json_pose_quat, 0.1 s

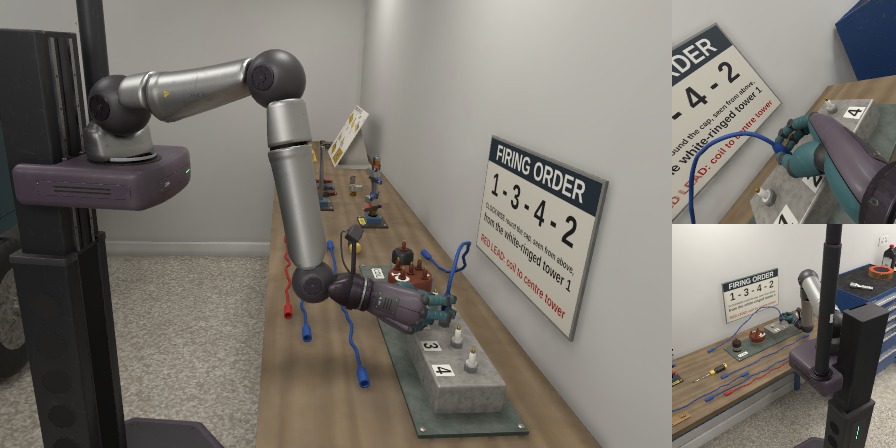R 696 -151 909, 76 59 -27, 61 -79 1, 8, tips 14 45 123, 27 68 125, 4 68 124, -10 43 56, -22 42 51. Base. Camera 525 -988 1329, -3 95 -32, 100 5 5
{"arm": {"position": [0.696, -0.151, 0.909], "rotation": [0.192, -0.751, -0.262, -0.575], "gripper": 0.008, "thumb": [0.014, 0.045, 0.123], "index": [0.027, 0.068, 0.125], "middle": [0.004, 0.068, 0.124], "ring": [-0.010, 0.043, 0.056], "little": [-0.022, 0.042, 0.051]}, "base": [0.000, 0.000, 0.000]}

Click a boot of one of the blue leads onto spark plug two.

{"arm": {"position": [0.694, -0.146, 0.896], "rotation": [0.197, -0.755, -0.260, -0.569], "gripper": 0.000, "thumb": [0.023, 0.088, 0.090], "index": [0.020, 0.042, 0.114], "middle": [0.005, 0.042, 0.112], "little": [-0.021, 0.041, 0.051]}, "base": [0.000, 0.000, 0.001]}
